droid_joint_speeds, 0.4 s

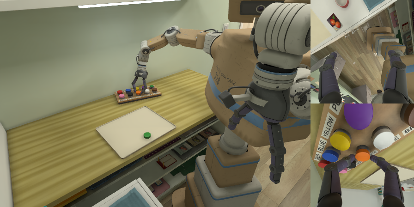R joints 94 67 -126 56 -47 37 -50, 397 -578 51, 24 29 -93, -76 65 0, 37, tips 0 -26 146, 0 27 147. L joints 11 146 22 132 -58 59 -113, 225 341 370, 0 0 -100, 0 -100 0, 126, tips 0 75 146, 0 -74 147. Torso joints 550. Base. Camera 465 595 661, -13 -84 -52, -98 17 -3

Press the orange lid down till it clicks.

[0.13, -0.06, -0.06, 0.03, -0.18, -0.12, 0.00, 0.66, 0.000, -0.005, 0.000, 0.000, 0.001, 0.000, 0.00, 0.00, 0.00, 0.00, 0.00, 0.00, 0.00, 0.00, 0.000, 0.000, 0.000, 0.000, 0.000, 0.000, 0.000, 0.000, 0.000, 0.000]
